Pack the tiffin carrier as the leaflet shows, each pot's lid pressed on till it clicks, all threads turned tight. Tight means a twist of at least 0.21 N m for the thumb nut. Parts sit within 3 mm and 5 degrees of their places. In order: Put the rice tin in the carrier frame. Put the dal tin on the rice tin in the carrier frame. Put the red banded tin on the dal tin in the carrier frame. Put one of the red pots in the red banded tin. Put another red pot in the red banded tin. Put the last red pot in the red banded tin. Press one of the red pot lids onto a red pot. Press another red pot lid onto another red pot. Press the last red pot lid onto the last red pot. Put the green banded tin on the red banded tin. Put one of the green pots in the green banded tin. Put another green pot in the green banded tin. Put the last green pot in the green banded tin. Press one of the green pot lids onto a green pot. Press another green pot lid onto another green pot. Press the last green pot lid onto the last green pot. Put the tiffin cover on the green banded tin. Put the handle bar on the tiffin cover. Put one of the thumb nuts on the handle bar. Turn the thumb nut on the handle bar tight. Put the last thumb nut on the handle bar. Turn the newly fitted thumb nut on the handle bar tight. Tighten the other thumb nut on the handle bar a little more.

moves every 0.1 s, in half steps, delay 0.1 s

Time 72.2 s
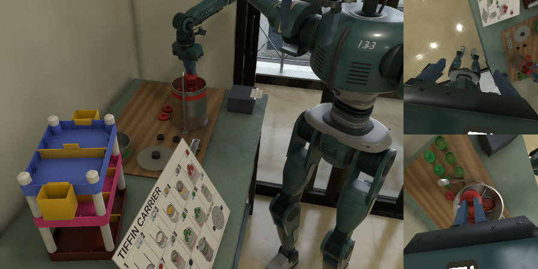C536 R484671584510598515585500447014e536598621 L554582458500600500435500576110e624544436

R494540492529500482500
R495534496527500483500
R499524498518500491500
R500516500507498496500
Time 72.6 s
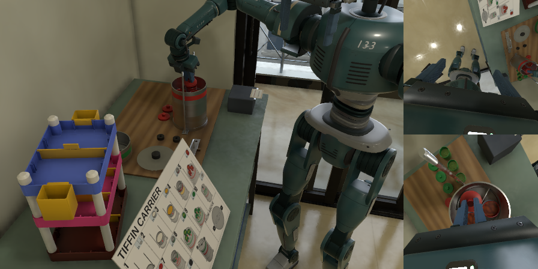C536 R483679582521592533585500447014e525605615 L554582458500600500435500576110e624544436

R501510502
R501506502
R502504504
R503502505
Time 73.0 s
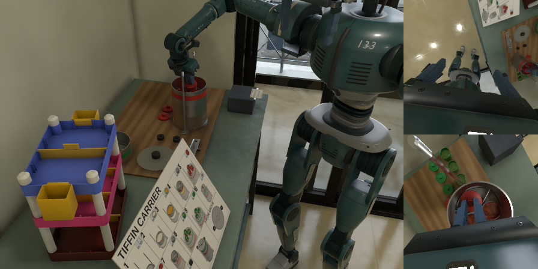C536 R483681583521591535585500447014e523607614 L554582458500600500435500576110e624544436

R504502507495500503500
R503502505489500506500
R503504505483500511500
R502506504478500514500
